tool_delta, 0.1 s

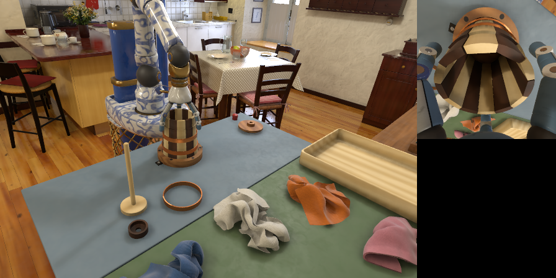R -91 450 930, 1 100 -1, 79 0 62, 142, tips 0 -81 145, 69 38 146, -69 37 147. Base. Camera 598, 2 49 87, 100 -4 0

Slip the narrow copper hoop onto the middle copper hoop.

R500500500t500500501i502502500m499501500 B500500500
